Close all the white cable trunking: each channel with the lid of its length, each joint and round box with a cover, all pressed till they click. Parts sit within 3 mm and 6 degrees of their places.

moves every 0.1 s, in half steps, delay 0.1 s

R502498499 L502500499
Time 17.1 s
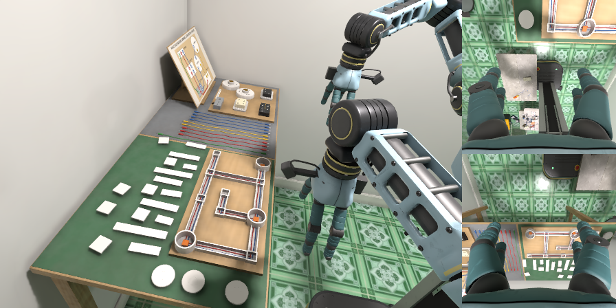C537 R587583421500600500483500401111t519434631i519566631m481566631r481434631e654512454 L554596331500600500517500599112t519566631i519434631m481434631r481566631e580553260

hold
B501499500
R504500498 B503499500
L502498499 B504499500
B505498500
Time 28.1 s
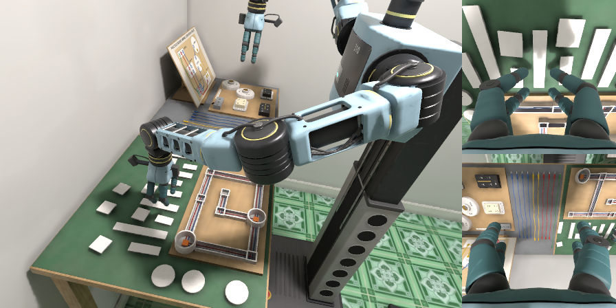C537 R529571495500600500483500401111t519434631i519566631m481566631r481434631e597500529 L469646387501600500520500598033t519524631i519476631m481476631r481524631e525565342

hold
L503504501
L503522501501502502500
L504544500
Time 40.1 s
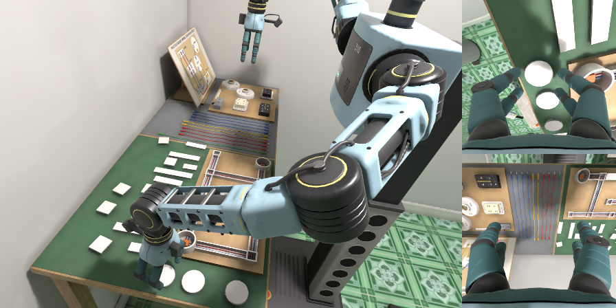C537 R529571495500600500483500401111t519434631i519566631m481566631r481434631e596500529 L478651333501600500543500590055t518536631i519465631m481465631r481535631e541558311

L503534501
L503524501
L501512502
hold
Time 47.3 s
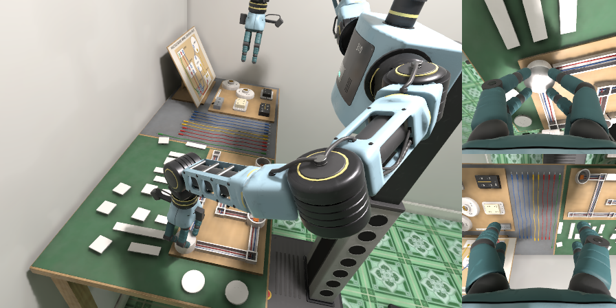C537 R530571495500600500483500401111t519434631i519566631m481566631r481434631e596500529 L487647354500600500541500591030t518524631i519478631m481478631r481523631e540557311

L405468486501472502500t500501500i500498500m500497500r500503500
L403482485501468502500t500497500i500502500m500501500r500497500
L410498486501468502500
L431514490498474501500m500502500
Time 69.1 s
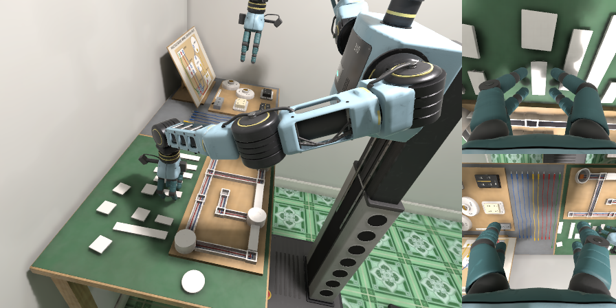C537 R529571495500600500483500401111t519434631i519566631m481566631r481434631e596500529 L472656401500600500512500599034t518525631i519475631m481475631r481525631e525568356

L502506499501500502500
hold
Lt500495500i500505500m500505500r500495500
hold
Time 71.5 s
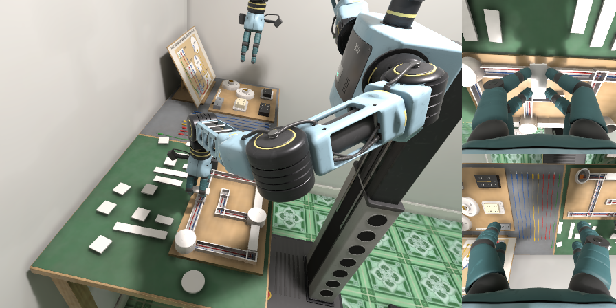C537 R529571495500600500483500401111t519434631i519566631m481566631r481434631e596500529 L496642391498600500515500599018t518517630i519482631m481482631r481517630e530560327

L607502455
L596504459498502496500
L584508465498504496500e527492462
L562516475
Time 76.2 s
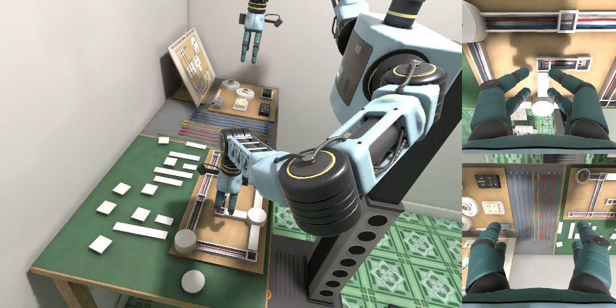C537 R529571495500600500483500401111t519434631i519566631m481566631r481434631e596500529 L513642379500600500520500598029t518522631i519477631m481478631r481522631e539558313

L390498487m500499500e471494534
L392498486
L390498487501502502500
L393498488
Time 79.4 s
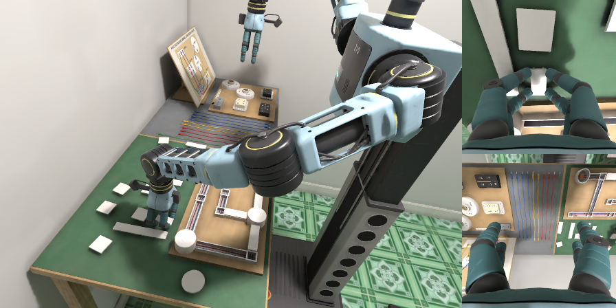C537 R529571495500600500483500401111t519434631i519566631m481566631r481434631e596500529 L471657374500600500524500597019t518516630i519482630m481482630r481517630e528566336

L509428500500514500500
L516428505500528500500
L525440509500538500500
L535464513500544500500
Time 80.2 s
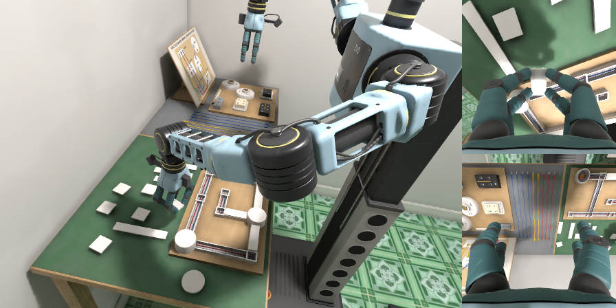C537 R529571495500600500483500401111t519434631i519566631m481566631r481434631e596500529 L479642378499600500558501581019t518516630i519482630m481482630r481517630e529558327

L553500521500546500500
L554500520502546499500
L554500520501544497500e502492495
L552498519499544498500
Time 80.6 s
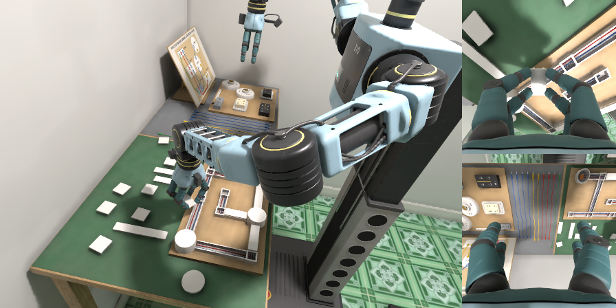C537 R529571495500600500483500401111t519434631i519566631m481566631r481434631e596500529 L489642382499600500578501562019t518516630i519482630m481482630r481517630e530557324

L553498521499544498500
L553500521500544500500
L553500521502544499500
L552500519502544499500
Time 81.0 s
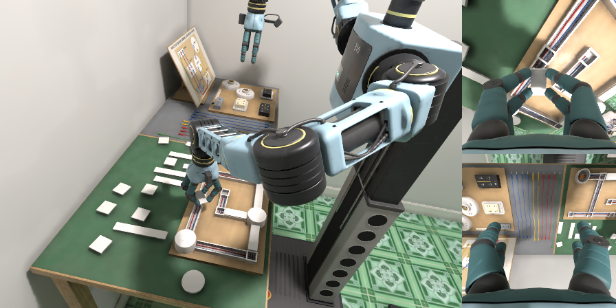C537 R529571495500600500483500401111t519434631i519566631m481566631r481434631e596500529 L497642385499600500592501539019t518516630i519482630m481482630r481517630e531556323

L552500519500544500500
L552498519500544500500
L552498519499546498500
L546502518499546498500
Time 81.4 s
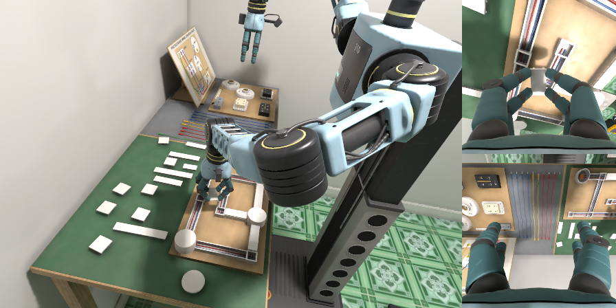C537 R529571495500600500483500401111t519434631i519566631m481566631r481434631e596500529 L506642389499600500599501512019t518516630i519482630m481482630r481517630e531556323

L540508515499544498500
L529514511500536500500
L520518507502528499500
L511516503502516499500
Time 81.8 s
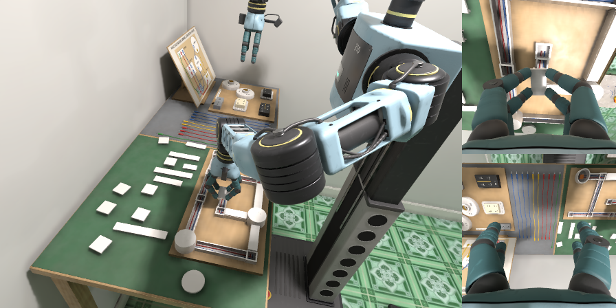C537 R529571495500600500483500401111t519434631i519566631m481566631r481434631e596500529 L513644392499600500599501487019t518516630i519482630m481482630r481517630e530557324

hold
hold
Lt500482492m500531484r500471485
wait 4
L501500497
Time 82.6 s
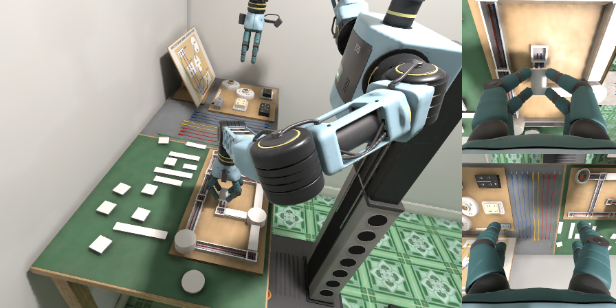C537 R529571495500600500483500401111t519434631i519566631m481566631r481434631e596500529 L513646392500600500598500482019t518516630i519482630m481482630r481517630e530558325

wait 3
L504508498500502500500
L504518498
L504524498
L504524498500502500500
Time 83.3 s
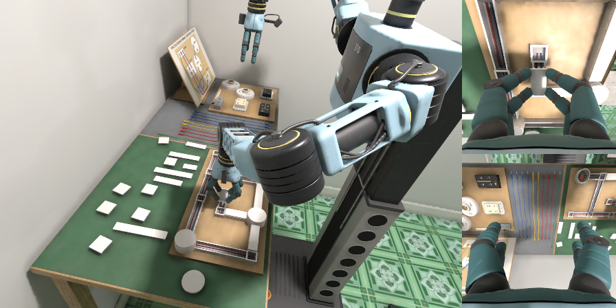C537 R529571495500600500483500401111t519434631i519566631m481566631r481434631e596500529 L513647392500600500598500482019t518516630i519482630m481482630r481517630e530558325

L504520498
L502518499
L502516499
L502516499
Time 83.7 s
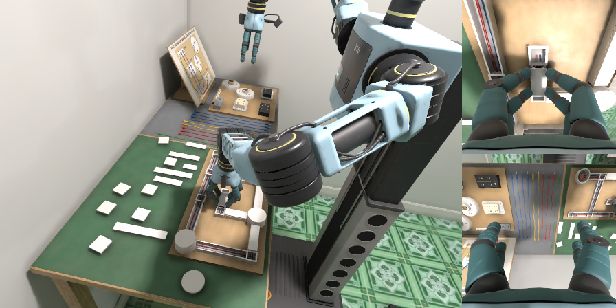C537 R529571495500600500483500401111t519434631i519566631m481566631r481434631e596500529 L514651392500600500598500481019t518516630i519482630m481482630r481517630e530560326

hold
hold
hold
hold
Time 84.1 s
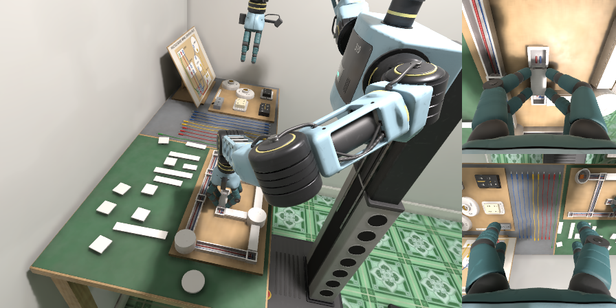C537 R530571495500600500483500401111t519434631i519566631m481566631r481434631e596500529 L514652392500600500598500481019t518516630i519482630m481482630r481517630e530561327

L502512499
L502520499
L501522497i500531484m500531483
L503524496500500500500t501480491m500530484r500470484
Lt501479490i500532483m500531483r500469483
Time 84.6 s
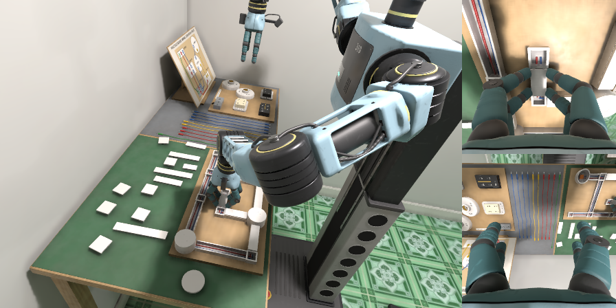C537 R530571495500600500483500401111t519434631i519566631m481566631r481434631e596500529 L513653392500600500598501481018t518517630i519482630m481483630r481517630e530561327

L503520496i500533482m500532482r500468482
L503506496t500478489i500534481m500533481r500467481
L503492496i500535480m500534480r500466480
L501490497t500477488i500536479m500535479r500465479
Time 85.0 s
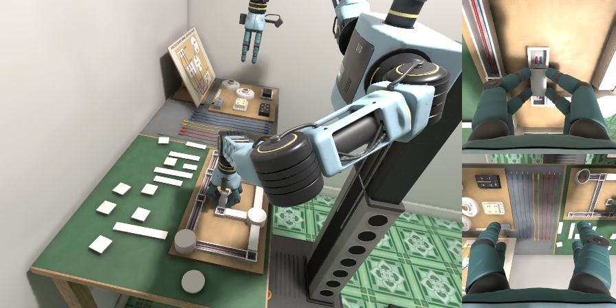C537 R530571495500600500483500401111t519434631i519566631m481566631r481434631e596500529 L514653392499600500598501481018t519516630i519482630m481483630r481517630e530561327

L502490499
hold
hold
hold
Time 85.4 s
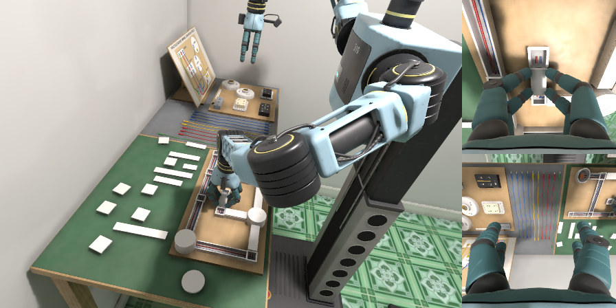C537 R529571495500600500483500401111t519434631i519566631m481566631r481434631e596500529 L514653392500600500598500481018t519516630i519482630m481483630r481517630e530561326

L502494499t500482492i500528486m500528486r500472486
L502496499t500494498i500510497m500510497r500490497
Lt500501500i500499500m500499500r500501500
L501494497
L503478496500498500500t500502500i500498500m500498500r500502500
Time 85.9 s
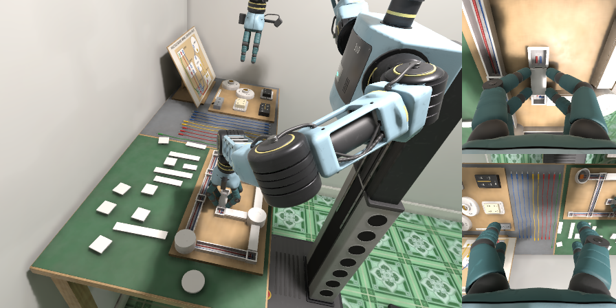C537 R529571495500600500483500401111t519434631i519566631m481566631r481434631e596500529 L514652392500600500598500481022t519518630i519480631m481481631r481519631e530561326

L501460493500492500500t500504500i500496500m500497500r500504500
L497450479500480500500t500516501i500485500m500485500r500516500
L492452461500468500500r500515500
L483466436500460500500
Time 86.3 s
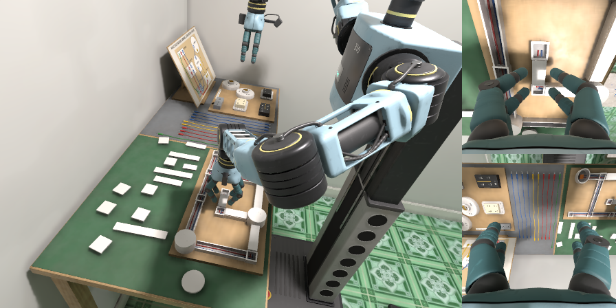C537 R529571495500600500483500401111t519434631i519566631m481566631r481434631e596500529 L513646390499600500599501488040t519528631i519472631m481473631r481527631e531558324

L478480414499456498500t500504500i500495500
L472492399499454498500t500502500m500497500
L470496391500454500500e546478443
L471498388498454501500
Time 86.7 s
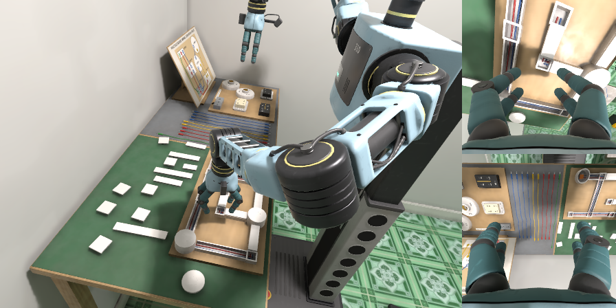C537 R529571495500600500483500401111t519434631i519566631m481566631r481434631e596500529 L509642375500600500599500515054t519535631i519465631m481465631r481535631e537555314

L471498388498456501500
L471500388498456501500
L471500388500456500500
L471500388500454500500
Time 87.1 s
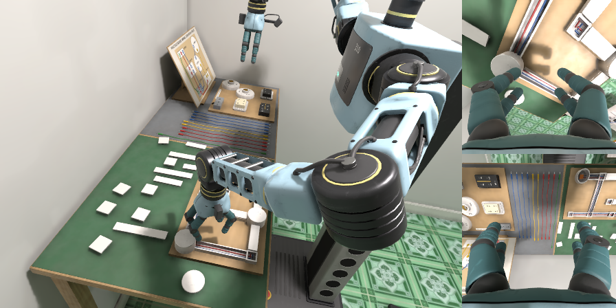C537 R529571495500600500483500401111t519434631i519566631m481566631r481434631e596500529 L503642355500600500591500541054t519535631i519465631m481465631r481535631e546551304

L470500391500454500500
L474504403498456501500
L478508419498458501500
L485518440498464501500
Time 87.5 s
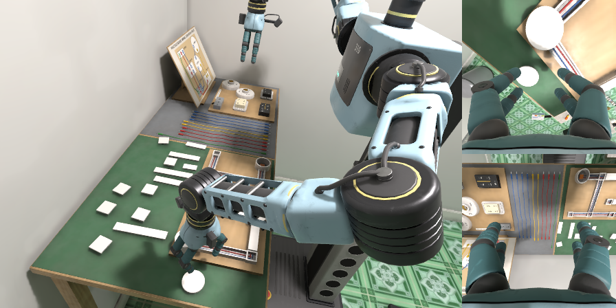C537 R529571495500600500483500401111t519434631i519566631m481566631r481434631e596500529 L498643337500600501576500564054t519535631i519465631m481465631r481535631e553550300

L490524462498470501500
L496518480
hold
hold
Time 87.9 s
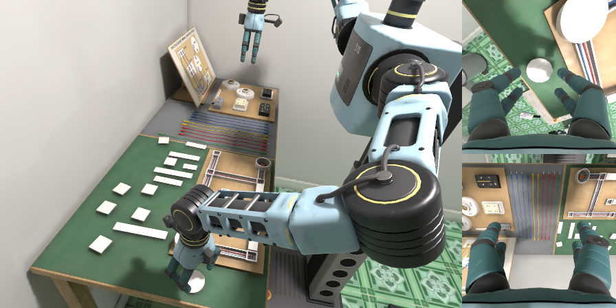C537 R529571495500600500483500401111t519434631i519566631m481566631r481434631e596500529 L496646330500600500565500576054t519535631i519465631m481465631r481535631e554550299

L503500501
L503500501500500500500
hold
L501498502
L501502502
L502520504
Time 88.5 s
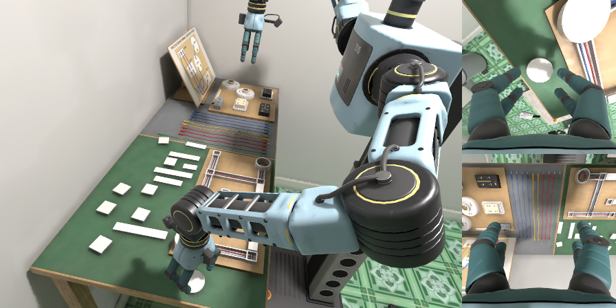C537 R529571495500600500483500401111t519434631i519566631m481566631r481434631e596500529 L496646330500600500565500576054t519535631i519465631m481465631r481535631e554550299

L504542503
L503550501
L503546501
L503534501
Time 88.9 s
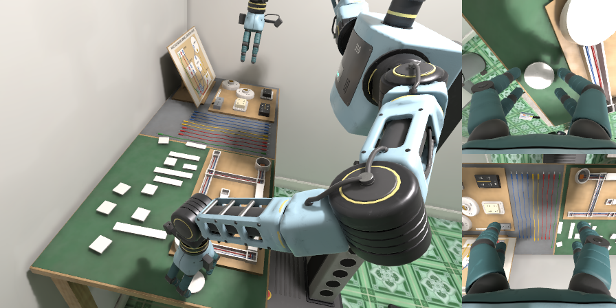C537 R529571495500600500483500401111t519434631i519566631m481566631r481434631e596500529 L496653330500600500565500576054t519535631i519465631m481465631r481535631e552553301

L503524501e485504510
L503514501e490502508
hold
hold
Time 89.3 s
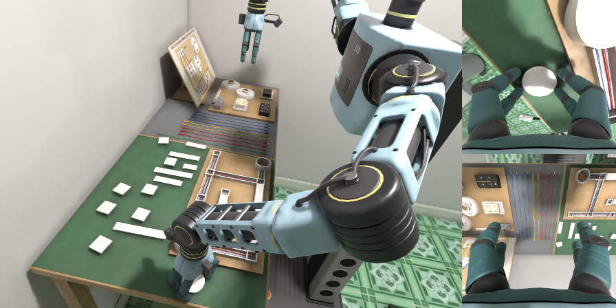C537 R529571495500600500483500401111t519434631i519566631m481566631r481434631e596500529 L496657330500600500565500576054t519535631i519465631m481465631r481535631e550554303

R503500501 Lt500495500i500505500m500505500r500495500
hold
Lt500495500r500495500
L502500499t500495500i500505500m500505500r500495500
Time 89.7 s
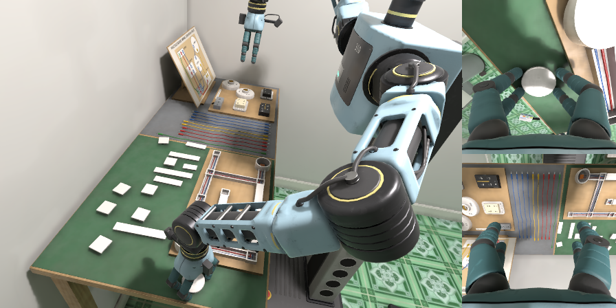C537 R529571495500600500483500401111t519434631i519566631m481566631r481434631e596500529 L496657330500600500565500576048t519532631i519468631m481468631r481531631e550554303

Lt500495500i500505500m500505500
Lt500498500r500496500
Lt500494499i500510498m500509498r500490498
Lt500490497i500515496m500515496r500484496
L502498499i500516496m500516496r500483495
L502486499i500515496r500484496
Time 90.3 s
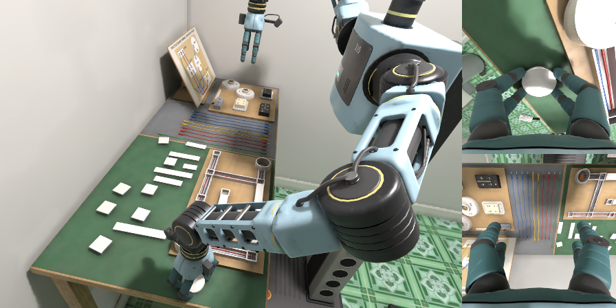C537 R529571495500600500483500401111t519434631i519566631m481566631r481434631e596500529 L496657330500600500565500576040t519528631i519472631m481472631r481528631e550554303

L503468501
L504444507
L508428514500498500500
L517430532
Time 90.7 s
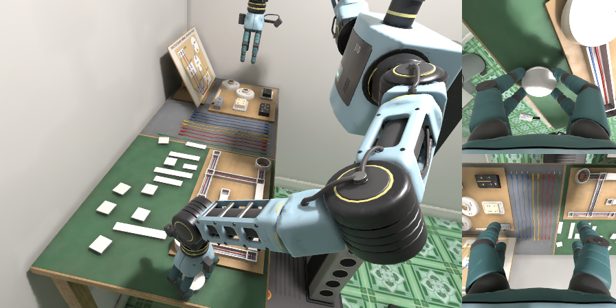C537 R529571495500600500483500401111t519434631i519566631m481566631r481434631e596500529 L497653330500600500565500576039t519527630i519472631m481472631r481528631e551552301

L528442551
L539464575
L548482595
L555496609
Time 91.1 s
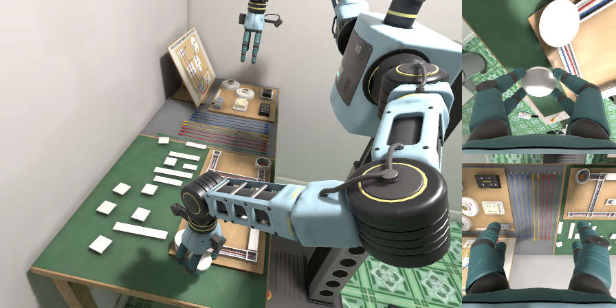C537 R529571495500600500483500401111t519434631i519566631m481566631r481434631e596500529 L500642338499600500564501577039t519527630i519472631m481472631r481528630e554549299

L559500616e463510525
L560500618
L560498618
L563498618
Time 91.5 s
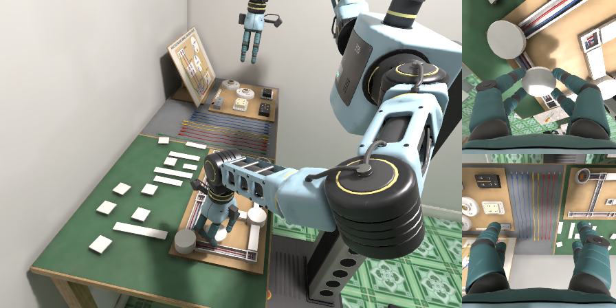C537 R529571495500600500483500401111t519434631i519566631m481566631r481434631e596500529 L510642358500600499564501577039t519527630i519472631m481472631r481528631e549551303

L563498618
L561498619
L561500619
L561500619e444532585
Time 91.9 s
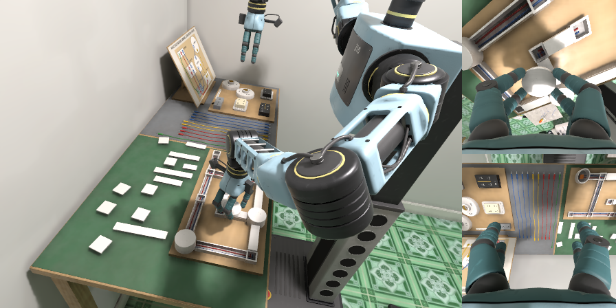C537 R529571495500600500483500401111t519434631i519566631m481566631r481434631e596500529 L520642379500600499564501577039t519527630i519472631m481472631r481528631e539556312

L560500618e447532595
L562498617
L562498617
L562498617
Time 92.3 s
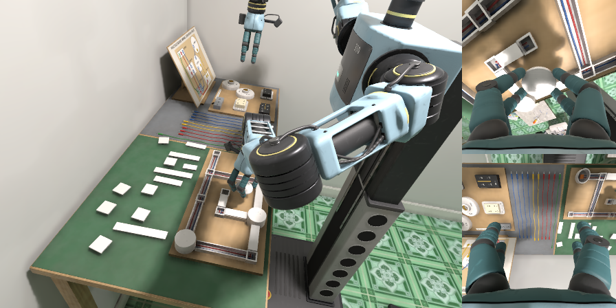C537 R529571495500600500483500401111t519434631i519566631m481566631r481434631e596500529 L530642400500600499564501577039t519527630i519472631m481472631r481528630e530562328

L562500617
L560500618
L559498616
L554500603
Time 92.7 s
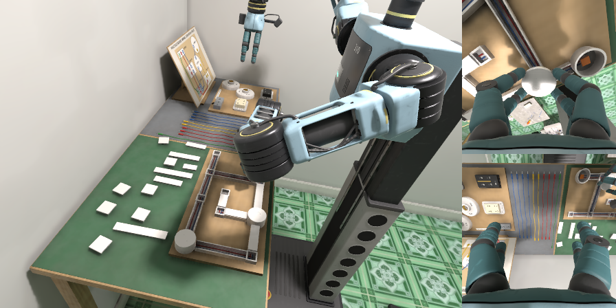C537 R529571495500600500483500401111t519434631i519566631m481566631r481434631e596500529 L541642421500600499564501577039t519527630i519472631m481472631r481528630e526569349

L547502586
L533508560
L521510539
L512508518
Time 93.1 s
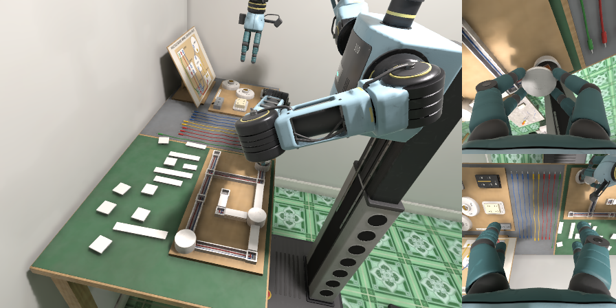C537 R529571495500600500483500401111t519434631i519566631m481566631r481434631e596500529 L549643438500600499564501577039t519527630i519472631m481472631r481528630e527573366

L506504506
hold
hold
hold
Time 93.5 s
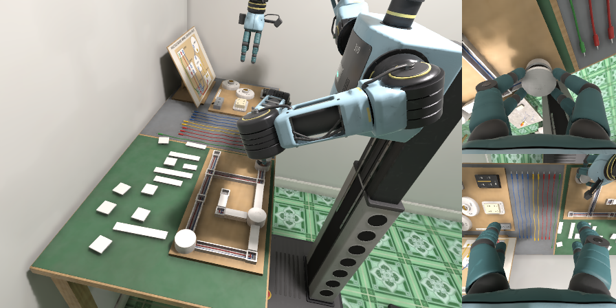C537 R529571495500600500483500401111t519434631i519566631m481566631r481434631e596500529 L550644441500600500564500577039t519527630i519472631m481472631r481528630e528574369

hold
L503502496
L503508496
L503514496
L503518496
L503520496
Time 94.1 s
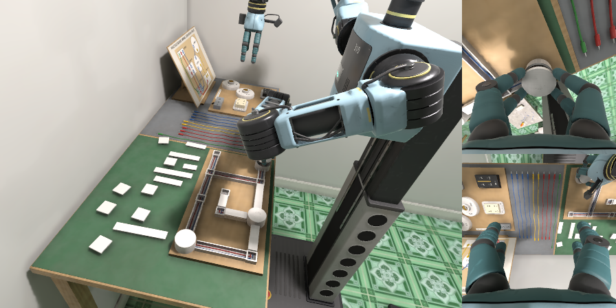C537 R529571495500600500483500401111t519434631i519566631m481566631r481434631e596500529 L550645440500600500564500577039t519527630i519472631m481472631r481528630e529574369

L503518496
L501516497
L501514497
L501510497
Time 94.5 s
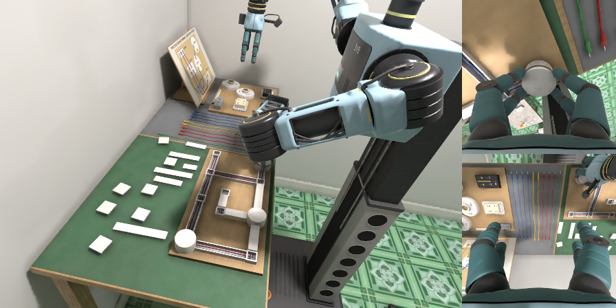C537 R529571495500600500483500401111t519434631i519566631m481566631r481434631e596500529 L550649440500600500564500577039t519527630i519472631m481472631r481528630e529576369

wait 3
Lt500496499i500508498m500508498r500492498
L502502499t500501500i500499500m500501500r500499500
Lt500502500i500498500m500498500r500502500
L502498499t500504500i500496500m500496500r500504500
